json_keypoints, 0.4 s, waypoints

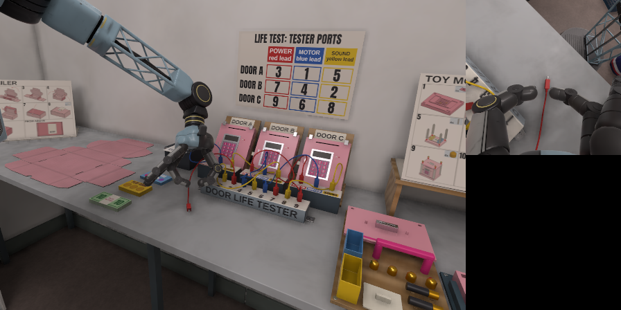R 464 484 62, -9 -58 -81, -99 -2 12, 20, tips 0 -23 158, 30 125 157, 0 20 160, -30 124 157. Base. Camera 375 -188 402, 27 90 -34, 96 -27 5
{"arm": {"points": [475.2, 553.5, 159.5, 484.0, 484.4, 59.9, 444.6, 483.6, 64.8], "thumb": [0.0, -22.7, 158.0], "index": [30.3, 124.8, 156.8], "middle": [0.0, 20.3, 160.2], "ring": [-30.3, 124.4, 157.0]}, "base": [0.0, 0.0, 0.000]}

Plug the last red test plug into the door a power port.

{"arm": {"points": [460.9, 564.4, 118.5, 466.9, 479.8, 31.2, 427.1, 480.8, 36.8], "thumb": [0.0, -22.4, 157.8], "index": [30.3, 125.1, 157.1], "middle": [0.0, 20.3, 160.3], "ring": [-30.3, 124.6, 157.6]}, "base": [-0.1, 0.2, 0.000]}
